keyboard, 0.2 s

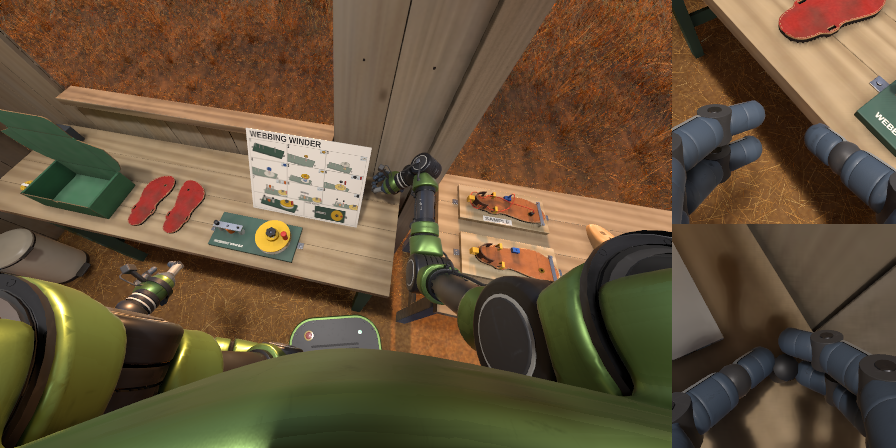R 164 740 590, -36 69 63, 60 -34 72, 7, tips 0 -14 145, 12 6 146, -12 13 147. L -496 642 192, -45 64 62, 81 0 58, 24, tips 0 21 145, 12 -20 147, -12 -20 146. Base. Head -4 62. Camera 1584, 0 88 47, 100 0 0

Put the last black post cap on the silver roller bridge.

R> a12 r15 s33 i1 q1 j2 x7
